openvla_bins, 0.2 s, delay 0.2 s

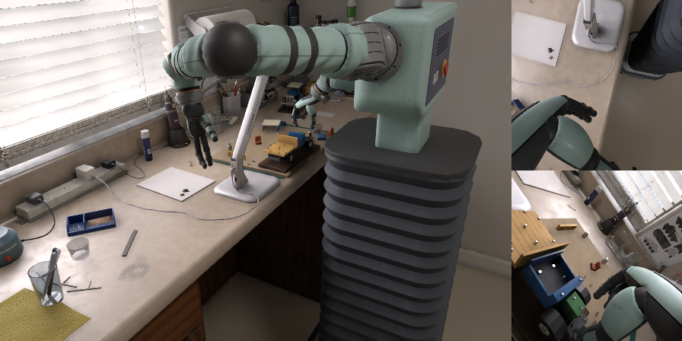R 166 -157 1496, 8 87 49, -91 -14 40, 29, tips 13 10 104, 13 67 105, 5 36 62. L -101 -44 986, 41 81 -41, 24 -53 -81, 81, tips 13 10 103, 18 -89 104, 3 -90 105. Base. Camera 612, -4 -90 -43

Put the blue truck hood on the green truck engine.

148 131 157 146 108 116 75 128 120 129 127 137 129 128 129 129 128 128 128 128 128 128 255 128 128 128 128 128 128 128 128 128 128 128 128
